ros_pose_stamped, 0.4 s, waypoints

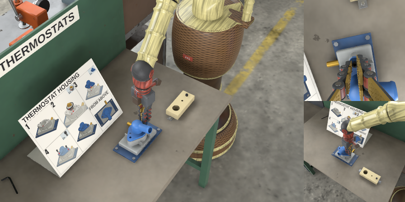R 736 111 100, 0 0 -100, 14 99 0, 10. Camera 1595 790 1405, -54 -40 -74, -59 81 -1
pose: {position: {x: 0.7357, y: 0.1115, z: 0.1000}, orientation: {x: 0.071, y: 0.998, z: -0.001, w: 0.002}}
gripper: {position: 0.0099}

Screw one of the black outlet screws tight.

pose: {position: {x: 0.7343, y: 0.1119, z: 0.0991}, orientation: {x: 0.089, y: 0.996, z: 0.001, w: 0.001}}
gripper: {position: 0.0253}
